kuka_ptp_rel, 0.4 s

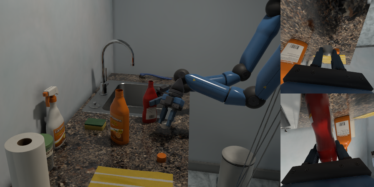R joints -19 16 68 68 -19 -71, 683 58 119, 79 58 -21, -59 80 0, 52. L joints -12 17 88 -34 -94 70, 584 231 96, 26 51 -82, -89 45 -1, 29. Torso joints 817. Camera 516 1328 681, 15 -91 -38, -98 -17 2

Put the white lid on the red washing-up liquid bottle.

R: PTP_REL {A1 -0.02, A2 -0.02, A3 0.03, A4 -0.08, A5 0.01, A6 0.08}
R: GRIP(42.4)
L: PTP_REL {A1 -4.10, A2 11.37, A3 -6.36, A4 -5.55, A5 -8.97, A6 4.12}
L: GRIP(1.3)
